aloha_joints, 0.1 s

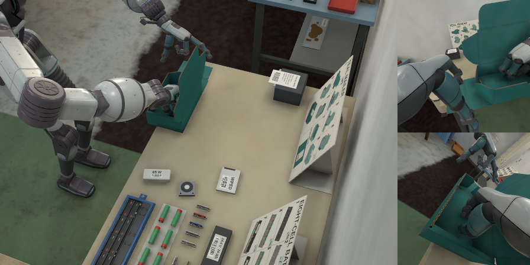R joints 112 39 -124 103 108 -22 -48, 639 -45 844, 15 2 -99, -1 100 2, 23, tips 21 36 153, 30 77 154, 6 81 155. L joints 20 48 -20 130 22 -52 58, 586 185 898, 24 -41 -88, -97 -8 -23, 119, tips 23 30 145, 30 -48 87, 6 -177 137. Torso joints 501. Base. Camera 1212 -1196 2352, -23 57 -79, 94 34 -3
[0.350, 0.842, -0.356, 2.266, 0.392, -0.912, 1.020, 1.00, 0.023, 0.030, 0.145, 0.030, -0.048, 0.087, 0.006, -0.177, 0.137, 1.949, 0.681, -2.157, 1.795, 1.881, -0.376, -0.830, 0.19, 0.021, 0.036, 0.153, 0.030, 0.077, 0.154, 0.006, 0.081, 0.155, 0.501, 0.000, 0.000, 0.000]

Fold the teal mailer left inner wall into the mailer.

[0.441, 0.814, -0.422, 2.258, 0.359, -1.047, 0.982, 0.74, 0.022, 0.004, 0.153, 0.030, -0.096, 0.155, 0.006, -0.120, 0.155, 1.942, 0.671, -2.170, 1.782, 1.868, -0.370, -0.826, 0.31, 0.021, 0.029, 0.155, 0.030, 0.089, 0.156, 0.006, 0.081, 0.155, 0.500, 0.000, 0.000, 0.000]
